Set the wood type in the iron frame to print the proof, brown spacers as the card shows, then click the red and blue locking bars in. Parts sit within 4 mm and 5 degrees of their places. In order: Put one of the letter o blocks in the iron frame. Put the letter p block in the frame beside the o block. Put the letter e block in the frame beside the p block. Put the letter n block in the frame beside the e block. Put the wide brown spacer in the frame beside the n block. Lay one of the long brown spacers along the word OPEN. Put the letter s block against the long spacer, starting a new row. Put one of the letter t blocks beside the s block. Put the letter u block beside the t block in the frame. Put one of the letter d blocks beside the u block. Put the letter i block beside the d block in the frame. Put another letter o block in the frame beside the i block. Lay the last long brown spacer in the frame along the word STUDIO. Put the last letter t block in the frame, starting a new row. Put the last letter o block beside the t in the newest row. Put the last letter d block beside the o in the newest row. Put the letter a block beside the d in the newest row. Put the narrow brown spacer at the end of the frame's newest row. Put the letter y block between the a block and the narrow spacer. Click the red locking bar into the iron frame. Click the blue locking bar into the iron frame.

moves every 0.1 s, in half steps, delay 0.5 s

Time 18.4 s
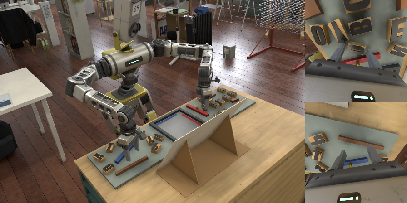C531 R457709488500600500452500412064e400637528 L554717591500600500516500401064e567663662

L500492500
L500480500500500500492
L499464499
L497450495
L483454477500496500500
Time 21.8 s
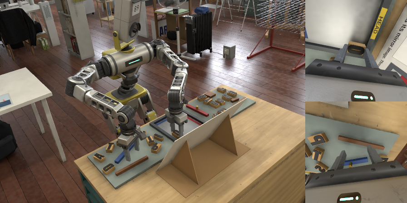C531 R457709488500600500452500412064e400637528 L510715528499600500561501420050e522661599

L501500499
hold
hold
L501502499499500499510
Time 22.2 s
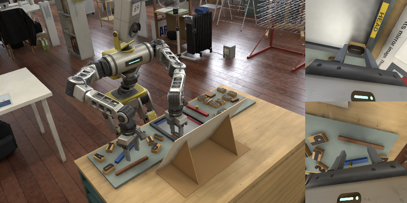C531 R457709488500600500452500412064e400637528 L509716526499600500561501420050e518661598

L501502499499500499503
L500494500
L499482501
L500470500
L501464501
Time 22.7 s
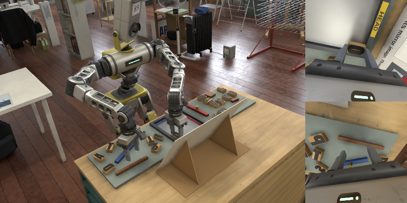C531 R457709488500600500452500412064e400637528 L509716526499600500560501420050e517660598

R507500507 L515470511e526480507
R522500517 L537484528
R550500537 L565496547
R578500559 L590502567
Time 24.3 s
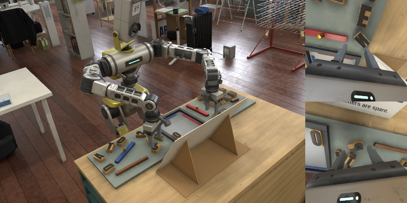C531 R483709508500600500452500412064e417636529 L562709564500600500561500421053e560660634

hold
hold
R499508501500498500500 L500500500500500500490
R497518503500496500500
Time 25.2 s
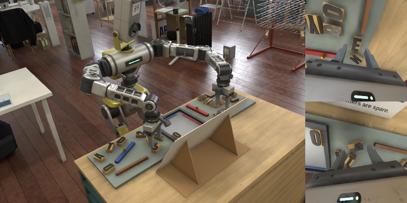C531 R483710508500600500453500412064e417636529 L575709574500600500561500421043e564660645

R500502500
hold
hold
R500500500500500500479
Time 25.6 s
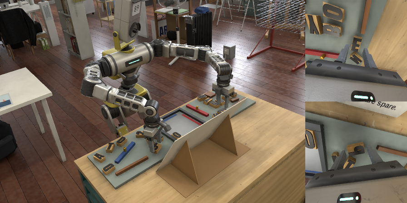C531 R483717508500600500454500411064e417639528 L575709574500600500561500421043e564660645

hold
hold
hold
R501492501e500488503
R501480501500500500492
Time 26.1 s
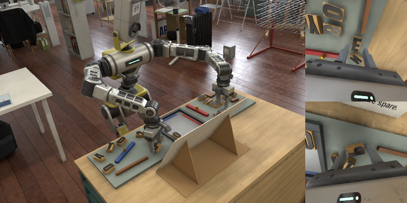C531 R483717508500600500454500411064e417640528 L575709574500600500561500421043e564660645

R501464501499498499500
R503450503500496500500
R519454514500482500500
R543472530500460500500
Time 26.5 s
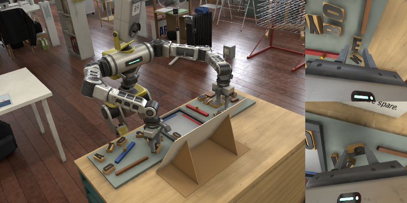C531 R483717508500600500454500411050e417640528 L575709574500600500561500421043e564660645

R565492547499436501500
R584500559500420500500
R593502567500410500500
R593502567500408500500
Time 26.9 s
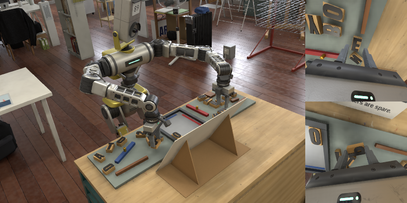C531 R484709509500600500457500410049e417636529 L575709574500600500561500421043e564660645

R583504560500418500500
R564510549500436500500
R540510530501460499500
R518506513501482499500
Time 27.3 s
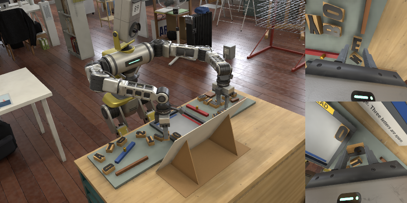C531 R499707519500600500505500400049e427636531 L575709574500600500561500421043e564660645

R506502503
hold
hold
hold
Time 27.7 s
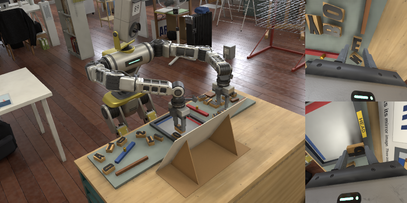C531 R515708531499600500557500418049e443640537 L576709574500600500561500421043e564660645

R497506500499500499500 L500500500501502499500
R497514500
R497524500 L501500499500502500500
R500532500 L501502499
R500528500499498501500 L500508500
R501518499 L500518500
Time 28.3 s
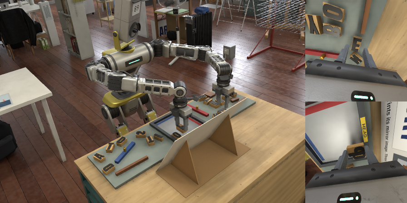C531 R516709532500600500560500420049e445641539 L575709574500600500561500421043e564660645

R498508493500500500500 L501532501e500506503
R497502489e500494500 L500540500
R497500489e500494500 L500532500
R500498494 L499520501
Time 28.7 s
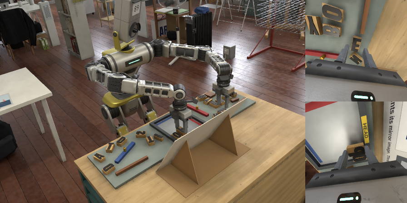C531 R516714532500600500560500420049e445643538 L576709574500600500560500420043e564660645

R501502496
L500502500
hold
hold
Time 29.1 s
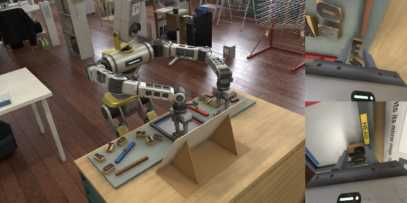C531 R515716531500600500561500420049e446644538 L576715574500600501560500420043e564661645

R501502496499500499510 L501500499500500500480
R501502496499500499503
hold
hold
R500494500
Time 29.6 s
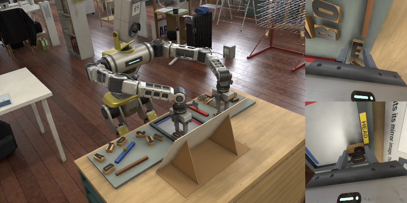C531 R515716531500600500561500420049e446644538 L576717574500600500560500420043e564663645

R500482500 L500500500500500500492
R500470500 L500492500
R500462500 L500480500
R483468498500494500500 L499464499
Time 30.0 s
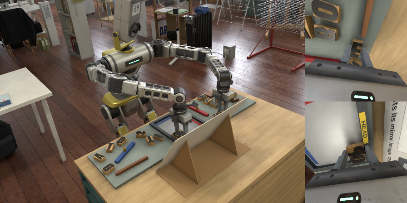C531 R515716530500600500561500420053e446644538 L576717574500600500560500420029e564663645

R454484497500482500500 L494450497500496500500
R420496496500470500500 L476454484500480500500
R388500494501460501500 L451474467500458500500
R368500492501452501500 L425492449500438500500
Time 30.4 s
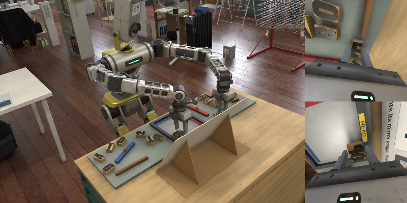C531 R515712530500600499561499420052e445642538 L576716574500600500560500420029e564662645

R359502492501450501500 L407498436500420500500
R359502492499450501500e365492486 L397500429500410500500e463502427
R359502492499448501500e364496499 L394502427500406500500e456500423
R368500492501450501500 L394500427499406499500
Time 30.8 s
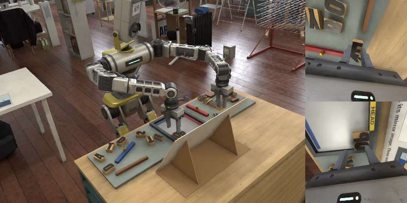C531 R503709530501600499573499431052e435638534 L572708572500600500568500427029e564659644

R381500493501456501500 L394500427499406499500
R410502495500468503500 L401504430499412501500
R449500497500482503500 L414510440499422501500
R479500500500492503500 L441512458500444500500
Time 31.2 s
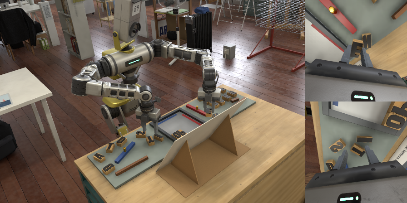C531 R473709528501600499592499462052e407636528 L552707558500600501597500477029e558660632

R493500499 L468508476499470499500
L487504491497488500500
L496502499499496501500
L500500500
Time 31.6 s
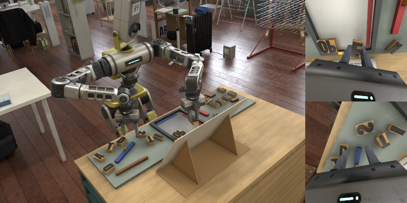C531 R451709527501600499599499489052e382638531 L530708543500600501591500542029e545661615

hold
hold
R500500500500500500511 L501506501
L500512503
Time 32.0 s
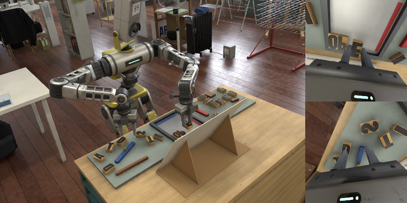C531 R450709527500600499600500491052e379639532 L524709539500600500580500560029e538662609

L500524503501500499500
L500530500
L500528500
L499518499
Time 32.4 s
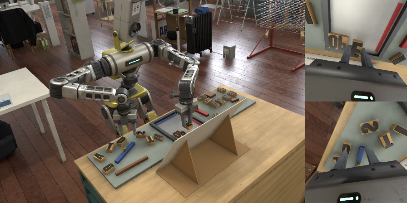C531 R450709527500600499600500491053e379639532 L524709539500600500580500560029e538662609

L500508494
L501502490
L502500491
hold
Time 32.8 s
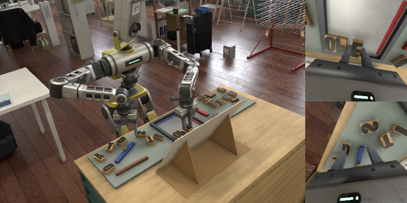C531 R450709527500600499600500491063e379639532 L524715539500600501580499560029e538664609

hold
hold
hold
L501500499499500499510
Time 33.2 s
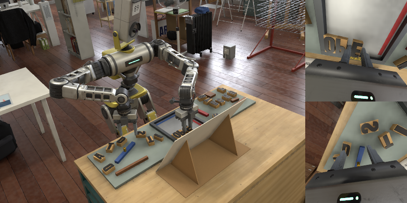C531 R450709527500600499600500491063e379639532 L524716538500600501580499560029e537665608

L501500499499500499503
L499494499
L499482499e504484501
L499470501
L501464501
R500500500 L516470509500490500500
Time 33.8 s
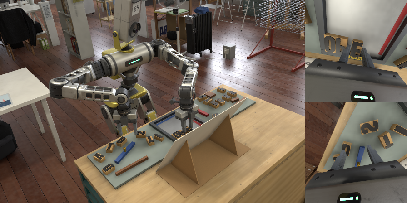C531 R450709527500600499600500491063e379639532 L524716537501600500580499560039e536665608

L538486523500472500500
L570496541500452500500
L597500557499432501500
L614500567499420501500
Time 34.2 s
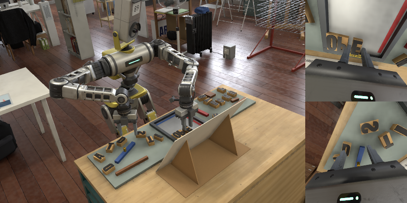C531 R450709527500600499600500491063e379639532 L524713537501600500580499560032e537662608

L620500570501418501500e558500573
L608500565501424501500
L591500554500436500500
L563500538501456499500
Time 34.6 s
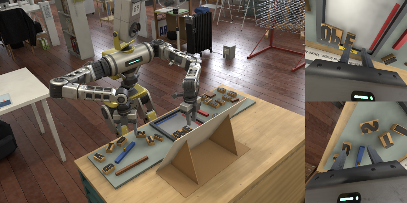C531 R450709527500600499600500491063e379639532 L532709542501600500566499575032e543662613

L532500518501478499500
L512500505500492500500
hold
hold
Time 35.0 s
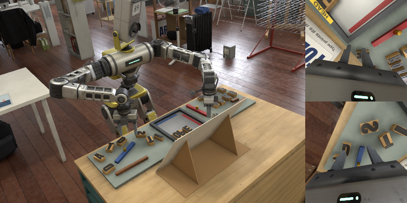C531 R450709527500600499600500491063e379639532 L556708556500600500514500599032e556663628

hold
L497500500500500500532
L496500502
L499508501500498500500
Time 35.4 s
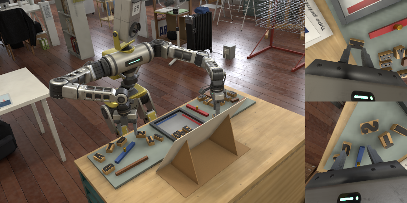C531 R450709527500600499600500491063e379639532 L565709561500600500492500600032e558663632

L500518500
L500532500
L500540500
L500534500
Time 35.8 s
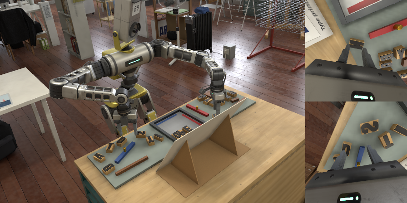C531 R450709527500600499600500491063e379639532 L565709561500600500492500600053e558663633

L500520500
L500508500
hold
hold
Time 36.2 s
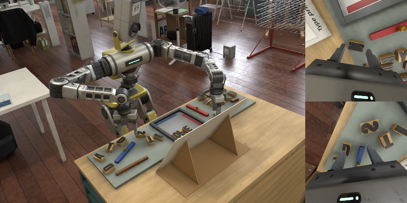C531 R450709527500600499600500491063e379639532 L565714562500600500491500600064e558665633

L500500500500500500480
hold
hold
hold
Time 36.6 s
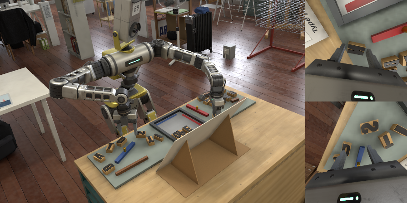C531 R450709527500600499600500491063e379639532 L565717562500600500491500600064e558667633

L500496500
L500486500499500499492
L500472500
L496456499500498500500
L487450494501494501500
L461464478500482500500
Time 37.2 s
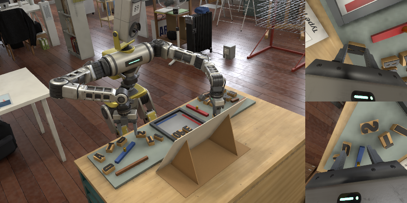C531 R450709527500600499600500491063e379639532 L565717562500600500491500600050e558667633

L430484464500468500500e481492464
L401496449500456500500
L386500441500448500500
L391506442500450500500
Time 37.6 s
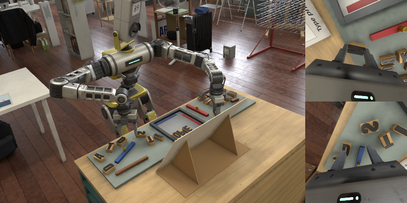C531 R450709527500600499600500491063e379639532 L565712562501600500491500600050e558665633

L407510451500456500500
L437510468499470501500
L469508483499484501500
L491504495
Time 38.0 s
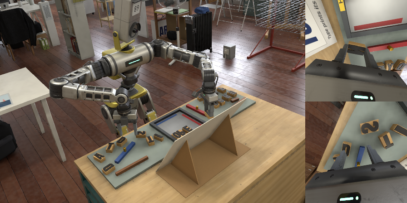C531 R450709527500600499600500491063e379639532 L551707554501600500469500595050e554663626

hold
L500500500
hold
hold
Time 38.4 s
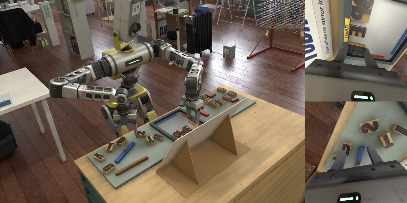C531 R450709527500600499600500491063e379639532 L531708544501600500442500581050e544665614

L500506500
L500514500
L500526500
L500532500e500508503
L500528500
L501518499
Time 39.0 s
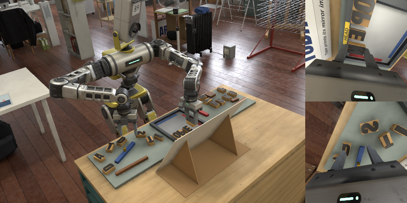C531 R450709527500600499600500491063e379639532 L530709544500600500440500580050e543666614

L495510493
L491502486
L486500482
L486500482
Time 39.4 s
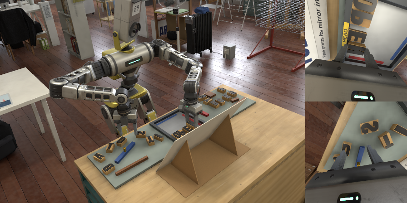C531 R450709527500600499600500491063e379639532 L530714544500600500440500580050e543668614

L491500489
L497502495
hold
hold
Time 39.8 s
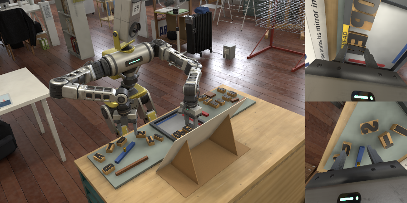C531 R450709527500600499600500491063e379639532 L529716542500600500440500580050e541668613

L500502500500500500510
L500502500500500500503
hold
hold
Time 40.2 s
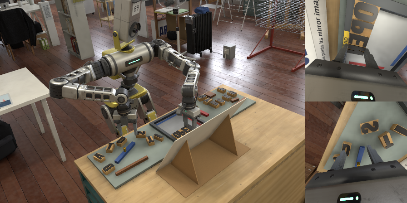C531 R450709527500600499600500491063e379639532 L527716540500600500440500580050e539668611

L500498500
L500488500
L500474500
L501466501
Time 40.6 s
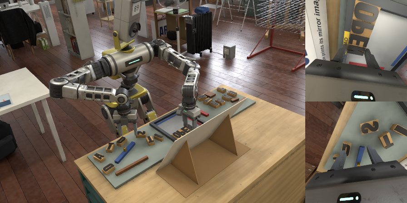C531 R450709527500600499600500491063e379639532 L527717540500600500440500580053e539668611

L503464505
L513476528
L526490555
L542500588e571514577
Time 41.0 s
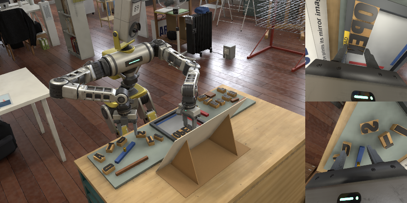C531 R450709527500600499600500491063e379639532 L527715540500600500440500580053e539667610

L552500610
L558502624
L560502628501498501500
L560500628
